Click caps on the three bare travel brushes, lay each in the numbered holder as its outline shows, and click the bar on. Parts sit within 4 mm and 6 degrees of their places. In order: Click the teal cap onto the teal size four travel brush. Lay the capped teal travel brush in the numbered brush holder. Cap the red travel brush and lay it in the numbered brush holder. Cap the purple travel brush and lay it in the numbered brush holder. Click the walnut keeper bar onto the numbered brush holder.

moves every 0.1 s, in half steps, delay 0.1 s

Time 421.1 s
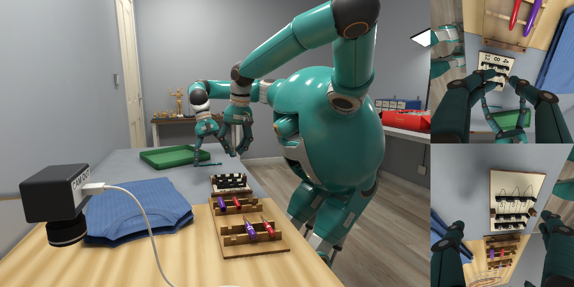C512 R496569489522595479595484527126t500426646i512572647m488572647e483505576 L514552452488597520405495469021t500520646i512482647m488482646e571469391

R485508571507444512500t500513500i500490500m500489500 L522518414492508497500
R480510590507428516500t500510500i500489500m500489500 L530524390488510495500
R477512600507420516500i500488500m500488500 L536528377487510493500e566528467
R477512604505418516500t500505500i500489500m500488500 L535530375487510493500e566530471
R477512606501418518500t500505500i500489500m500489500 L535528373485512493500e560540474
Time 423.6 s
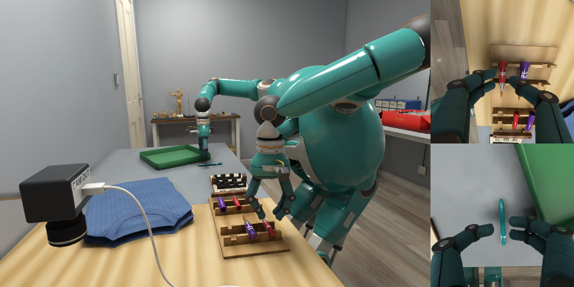C512 R485582544500600500484500599022t500479629i512518631m488518631e500503615 L530575391500600500401500487021t500520646i512482647m488481647e597486377

R504542500500498500500
R502536500
R502528500
R500520502
R500516500
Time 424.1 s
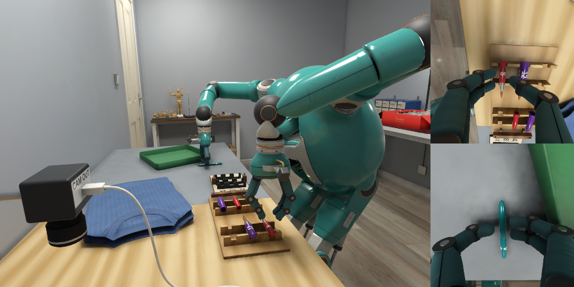C512 R486591544500600500483500599022t500480629i512519631m488519630e498508613 L530575391500600500401500487021t500520646i512482647m488481647e597486377

R500512500
R500506500
hold
hold
R500502500
R500504500
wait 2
Rt500505500i500495500m500496500
hold
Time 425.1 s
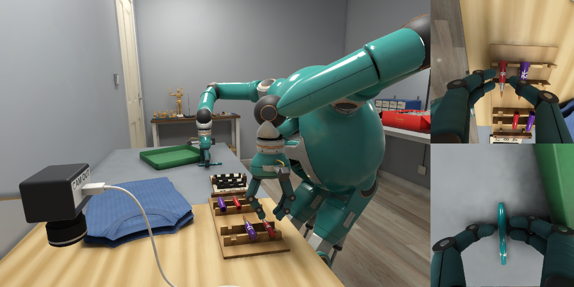C512 R486593545500600500483500599022t500480629i512519630m488519630e498509613 L530575391500600500401500487021t500520646i512482647m488481647e597486377

hold
R500504500t500503501i500496501m500496501
Rt500502501i500496501m500496501
Rt500503501i500496501m500496501
Rt500503500i500495500m500495500
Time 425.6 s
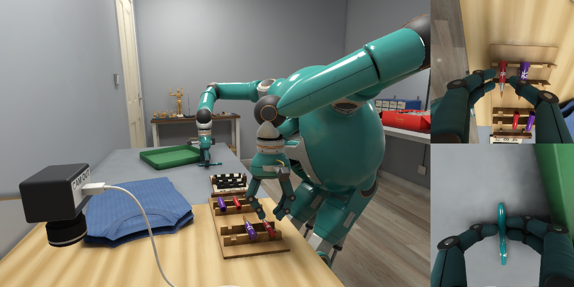C512 R486593544499600500483500599010t500486630i512512631m488513630e498509613 L530575391500600500401500487021t500520646i512482647m488481647e597486377

Rt500499500i500499500m500499500
Rt500501498i500499499m500499499
Rt500502498i500498499m500499499
Rt500504498m500498499
Rt500503499
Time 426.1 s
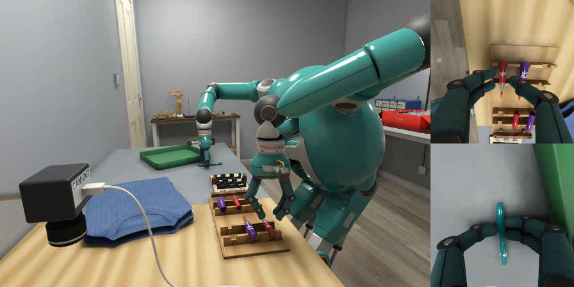C512 R486594544499600500483500599008t500486629i512511630m488511630e498509613 L530576391500600500401500487021t500520646i512482647m488481647e597486377

hold
hold
R500496500
R500490500
R500484500
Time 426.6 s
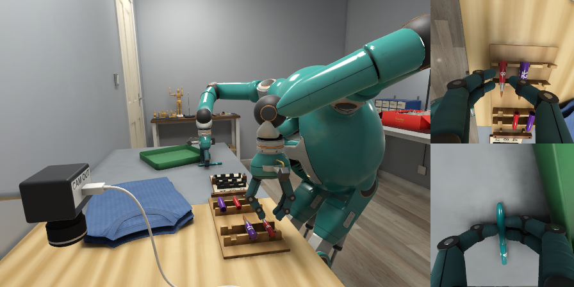C512 R486593544500600500483500599008t500486629i512511631m488511630e498508613 L530576391500600500401500487021t500520646i512482647m488481647e597486377

R502482500
R500480500
R500476500
R500462500t500503499i500497499e504474504
R500450500
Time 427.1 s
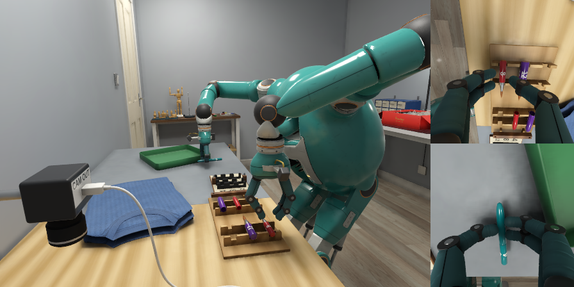C512 R486586544499600500483500599008t500486629i512511631m488511630e499504614 L530576391500600500401500487021t500520646i512482647m488481647e597486377

R500448500
R500454500
R500474500
R500492500
hold
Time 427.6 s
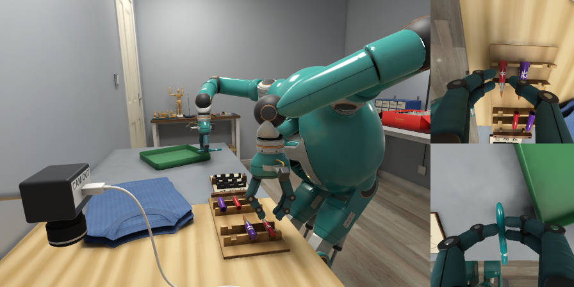C512 R486576544500600500483500599008t500486629i512510631m488511630e501500615 L530575391500600500401500487021t500520646i512482647m488481647e597487377

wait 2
R508498469502524500500
R518498437504550500500
R524496412506570500500
R527494398508584499500e442512390
R530494390508590497500
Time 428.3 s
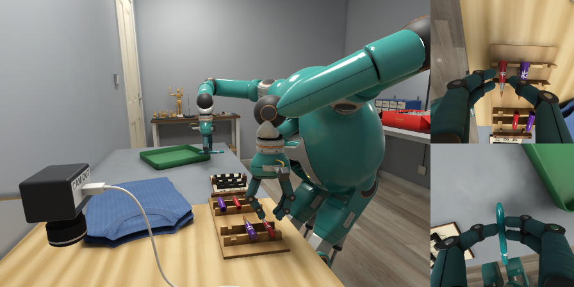C512 R490576530500600503523497597008t500486629i512510631m488511630e489504598 L530576391500600500401500487021t500520646i512482647m488481647e597486377

R530494390508590497500
R531498394506588496500
R530494390506592496500
R529500392506590494500e491508396
R527508400504584494500
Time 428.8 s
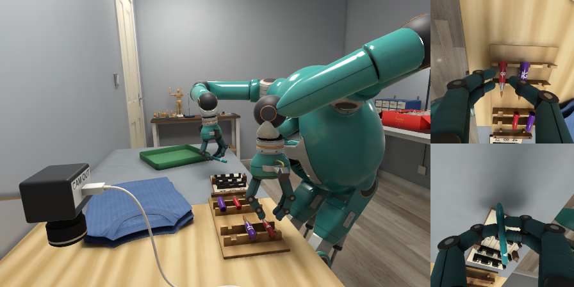C512 R498574500509599507588489546008t500486629i512510631m488511630e482507566 L530575391500600500401500487021t500520646i512482647m488481647e597486377

R519522428502562496500
R509530459500534498500
R505526486500514498500
R502508496498504500500
hold
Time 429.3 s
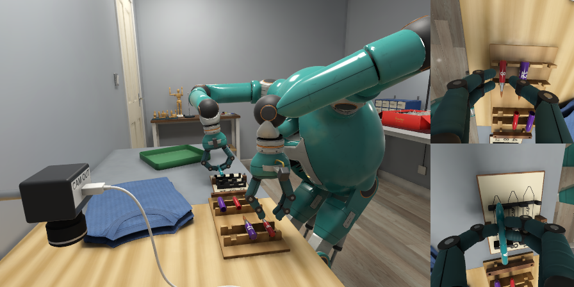C512 R501580486514599505599486508008t500486629i512510631m488511630e483511556 L530575391500600500401500487021t500520646i512482647m488481647e597487377

hold
hold
hold
R500500502
hold
hold
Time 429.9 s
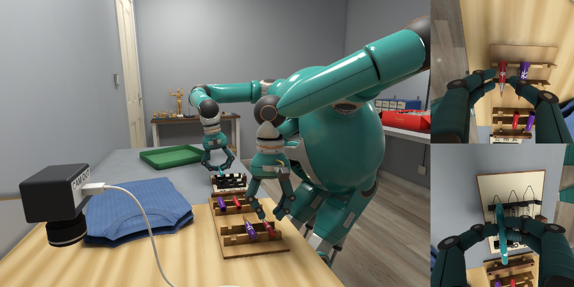C512 R501580486514599504599486508008t500486629i512510631m488511630e483511557 L530575391500600500401500487021t500520646i512482647m488481647e597487377

hold
R498522500502502500500
R498542500
R500542500502500500500
R500526500
R500512500
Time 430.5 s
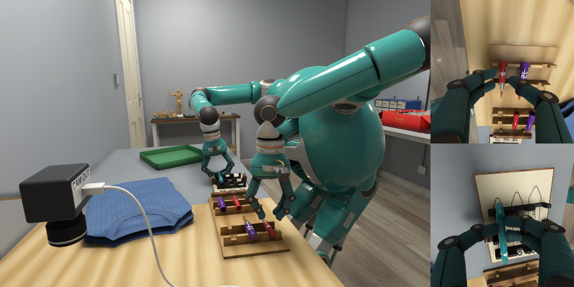C512 R501587486514599505599486508008t500486629i512510631m488511630e483515555 L530576391500600500401500487021t500520646i512482647m488481647e597487377

R500504500
hold
hold
Rt500502499m500498500
Rt500501500i500499500m500499500
Rt500499500i500501500m500501500
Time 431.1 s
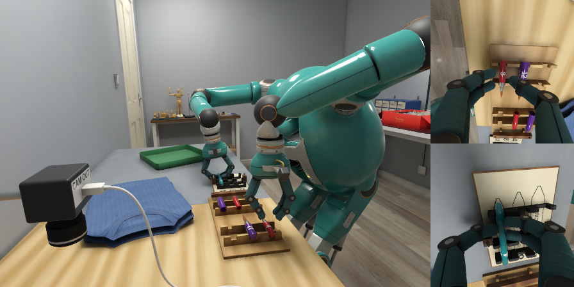C512 R501588486514599505599486508008t500486629i512510631m488511630e483516555 L530575391500600500401500487021t500520646i512482647m488481647e597487377

Rt500498500i500502500m500502500
Rt500496500i500504500m500504500
Rt500495500i500505500m500505500
Ri500507500m500505500
Rm500504500
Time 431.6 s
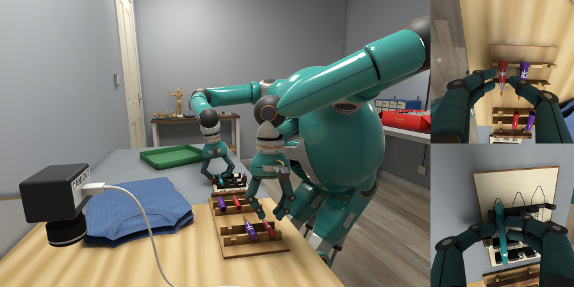C512 R501588486514599505599486508016t500482630i512515631m488516631e483516555 L530575391500600500401500487021t500520646i512482647m488481647e597487377

hold
hold
R500498500
R498480498
R496458498500500502500
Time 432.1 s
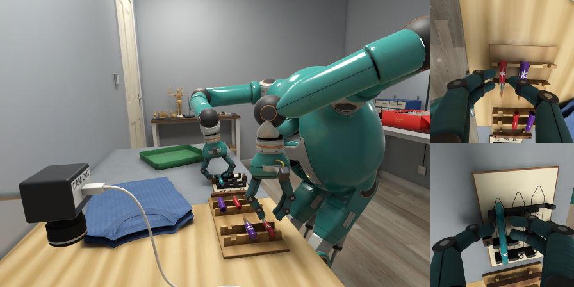C512 R501586486514599505599486508022t500480630i512519631m488519631e483515555 L530576391500600500401500487021t500520646i512482647m488481647e597487377

R498436500497500510500
R504422502493500517500
R506428504493500517500
R506446502495500514500
R502472500497500508500
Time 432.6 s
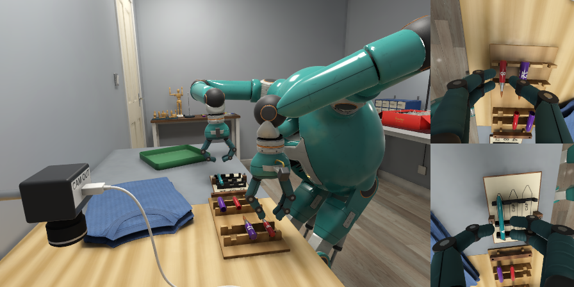C512 R501569486501600501600499508022t500480630i512519631m488519631e483503558 L530575391500600500401500487021t500520646i512482647m488481647e597487377

R500490500
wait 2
Rm500501500
Rt500494506i500506506m500507506
Rt500478515i500523515m500523515
Rt500458517i500543517m500542517
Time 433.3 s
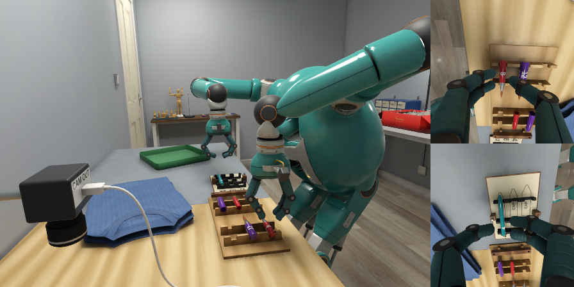C512 R501567486500600500600500508028t500477633i512522634m488522634e483503558 L530575391500600500401500487021t500520646i512482647m488481647e597487377

Rt500453510i500548510m500548510
Rt500466502
Rt500481498i500518498m500518498
Ri500506498
Rt500497499
